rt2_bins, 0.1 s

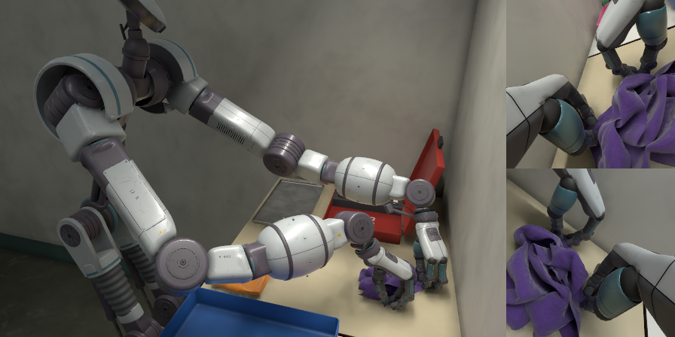R 837 -33 20, 0 0 -100, 100 10 0, 0, tips 22 49 152, 30 69 154, 6 70 154. L 930 87 20, 0 0 -100, -51 86 0, 7, tips 22 -45 152, 30 -72 154, 6 -74 154. Base. Camera 805 -1062 802, -31 87 -38, 94 33 0

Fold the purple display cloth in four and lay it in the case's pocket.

0 128 128 128 128 128 128 254 128 128 128 128 128 128 128 128 128 128 128 127 128 128 128 225 128 128 128 128 128 128 128 128 128 128 128 128
